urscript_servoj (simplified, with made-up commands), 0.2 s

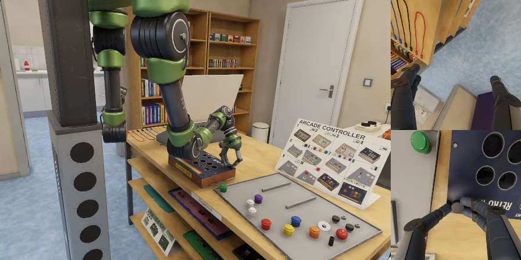R joints -28 17 86 -41 -110 -86, 526 -60 874, 0 0 -100, -21 98 0, 17, tips 0 -16 143, 12 16 145, -12 18 146. L joints 69 -9 126 -30 -114 -46, 166 595 941, 16 53 -83, -85 -36 -39, 126, tips 0 75 145, 12 -74 147, -12 -74 147. Torso joints 665. Base. Camera -235 -837 1366, 55 78 -29, 82 -57 4
right: servoj([-0.4877, 0.2941, 1.5001, -0.7138, -1.9180, -1.5032])
right: rq_move(221)
right: set_thumb([0.000, -0.016, 0.143])
right: set_index([0.012, 0.016, 0.145])
right: set_middle([-0.012, 0.018, 0.146])
left: servoj([1.2020, -0.1541, 2.2041, -0.5221, -1.9813, -0.8009])
left: rq_move(0)
left: set_thumb([0.000, 0.075, 0.145])
left: set_index([0.012, -0.074, 0.147])
left: set_middle([-0.012, -0.074, 0.147])
set_torso([0.665])
set_base([0.000, 0.000, 0.0000])

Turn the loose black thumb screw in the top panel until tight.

right: servoj([-0.4915, 0.2161, 1.6097, -0.6876, -1.6632, -1.8592])
right: rq_move(220)
right: set_thumb([0.000, -0.017, 0.143])
right: set_middle([-0.012, 0.019, 0.146])
left: servoj([1.2035, -0.1546, 2.2052, -0.5215, -1.9810, -0.8022])
set_base([0.000, 0.000, 0.0005])
